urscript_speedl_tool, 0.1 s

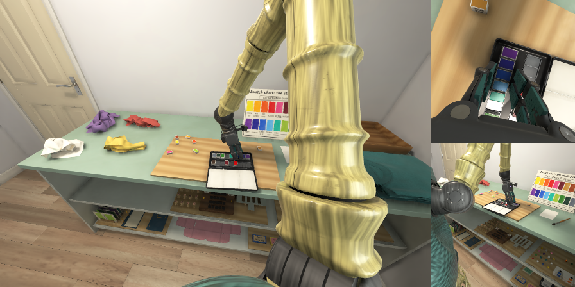R 113 527 638, 34 94 -1, -6 1 -100, 38. Base. Head -40 36. Camera 572, 0 59 81, 100 0 0

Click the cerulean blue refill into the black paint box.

speedl(in_tool([0.000, 0.000, 0.000, 0.00, 0.00, 0.00]), a=5)
rq_move(161)
set_base([0.000, 0.000, 0.00])
set_head([0.00, 0.00])
